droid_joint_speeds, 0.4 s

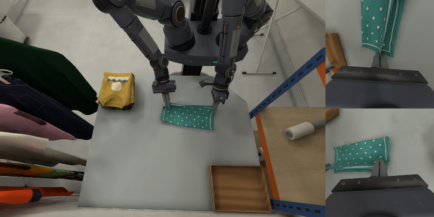R joints 35 42 21 135 10 -31 -31, 425 -209 37, 58 19 -79, -7 -96 -28, 1. L joints -60 65 -40 119 -23 -11 -33, 454 30 37, 49 -5 -87, -87 7 -50, 2. Torso joints 535. Base. Camera 817 -208 817, -42 -3 -91, -3 100 -2

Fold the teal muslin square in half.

[0.05, 0.09, 0.00, 0.04, -0.07, -0.15, 0.02, 1.00, -0.06, 0.09, -0.03, 0.04, 0.06, -0.09, 0.01, 1.00, 0.000, 0.000, 0.000, 0.000]
